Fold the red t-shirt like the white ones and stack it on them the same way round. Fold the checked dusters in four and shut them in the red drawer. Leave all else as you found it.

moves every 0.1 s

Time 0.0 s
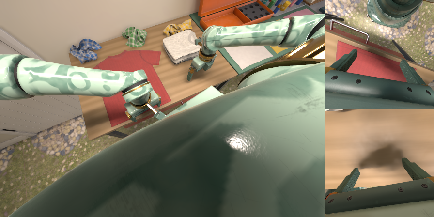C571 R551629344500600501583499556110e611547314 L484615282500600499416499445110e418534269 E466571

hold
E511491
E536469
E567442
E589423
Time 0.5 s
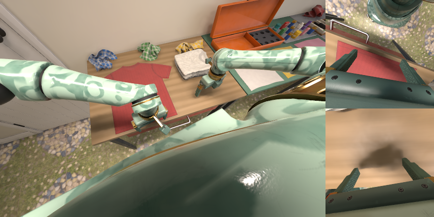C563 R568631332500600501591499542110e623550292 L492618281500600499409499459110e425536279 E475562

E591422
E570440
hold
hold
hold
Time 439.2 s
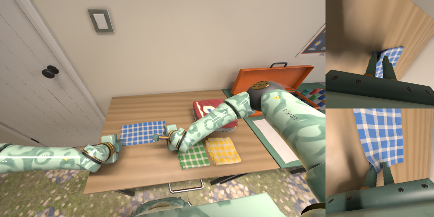C549 R505639322473580554483441579016e579556308 L447639309507580560489441580016e380561261 E492548

hold
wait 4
R502499496 L500498496
R503497492 L500496491
R505494487 L500494486500500499500
R506491484499500500503 L499492483500500499503
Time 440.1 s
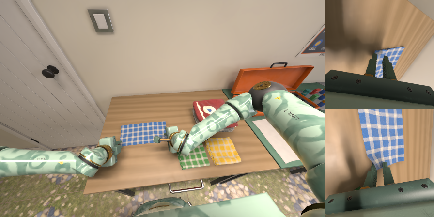C549 R507637318473580554483441579016e580556307 L447637305507580560488441580016e379561260 E492548

R506489484498500500500e505493500 L499489483498500499500
R505486486497500500506 L499486484496500499505
R504484490495500499500 L500484489495500499500
R503482493493500498507 L500482493493500499507
R501481496491500498500 L501482497491500499500
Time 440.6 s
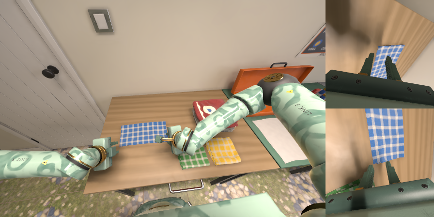C549 R509629312474585546483449584031e583550308 L446629299509585552487449585031e376556256 E492548

R500481498489501498506 L501481499489500498507
R500481499489501498500 L501480501489500498500
R499482499490500498503 L501481502490500498500
R499484499492500498500 L501485503492500499500e500481506
R499489499495500499500 L500489503495500499500e501486504
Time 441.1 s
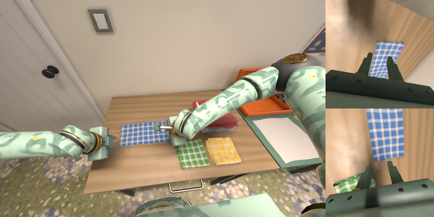C549 R508620312477592532482464592040e584537308 L447620300511592538486464592038e375546258 E492548

R500494499 L500494502
R500497499499500500500 L500497500499500500503
hold
R500500500 L500500500
hold
hold
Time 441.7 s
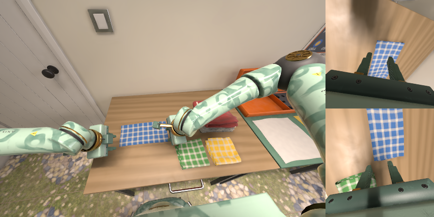C549 R508619311477592530482465592040e584536308 L447619300511593536486465593041e375544259 E492548

hold
R499499503499497498500 L501499500499497499500
R498498507499493497505 L503497500498493499504
R496496512498489495500 L504496501496488498500
R495496515497487494503 L506496502495485497504
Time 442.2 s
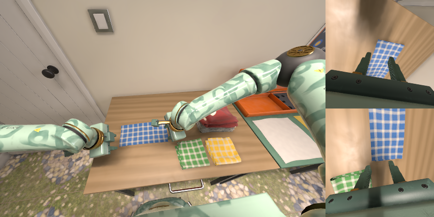C549 R507618315479594526470469590048e582533308 L448618300509594534474470592048e377544261 E492548

R494496517496486494500e489487502 L506496502495484497500
R494496516496485494503e488490502 L507496502495484497503
R495496515496485494500e489492501 L507497502494484497500
R495496515497485494503 L507497502494483497503
R494498514497485494500 L508498502494483497500
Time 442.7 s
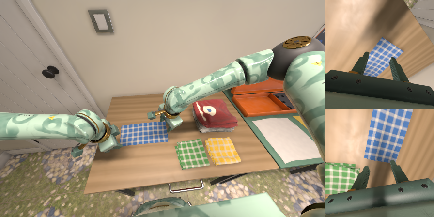C549 R504617324484598514444479580054e576529309 L451617302505596526446481582054e382542268 E492548

R494500514496485494503 L508500502495484497503
R493500514497484495500 L508499504496484497500
R492500512498484496500 L509500503497483497500
R490500512499483497500 L509500503497483498500
R488501512499483497505 L509501504498483498505
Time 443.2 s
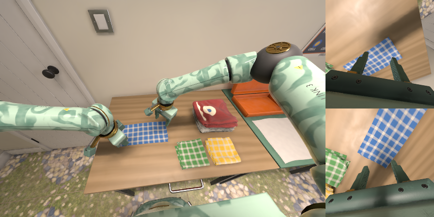C549 R500618331490599506421488561062e570532311 L456617304502598520423488563062e387541274 E492548

R486502512498483498500 L509502504498483498500
R484502511498483498500 L509502504498483498500
R483503510499482498500 L510503504498483498500
R482503509499482498505 L511503505499483498505
R481504508499483498500 L512504505499483498500
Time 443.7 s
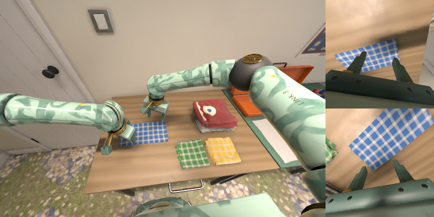C549 R491619336493600499406494533067e559539311 L461619306499598517407493536067e394541280 E492548

R481505507499483498500 L512505505499483498500
R481506505499483498500 L512506505498483497500
R481506504499483498505 L513507506498484497505
R480510501499484498500 L516510508498484498500
R479515500499485498503 L518515509497483498503
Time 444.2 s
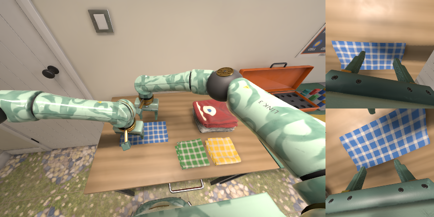C549 R481624339498600495400498504075e545546309 L468624310498599513400497506075e402543285 E492548

R479521498498486498500 L518521509497484497500
R479524497498488499500 L517523510498487497500
R483521497499491499500 L514520508499490498500
R488515498500494499500 L511515506499493499500
R494508498500497500500 L506508503
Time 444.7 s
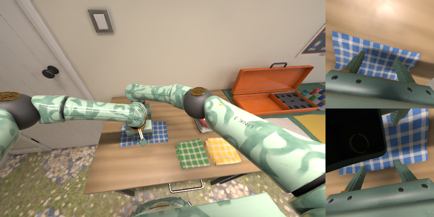C549 R473634337502600491401501486075e528557302 L476634314499600508401500486075e412550289 E492548

hold
hold
R500499500
L501500499
R500501500 L501502499500499500500
R500504500 L501504499
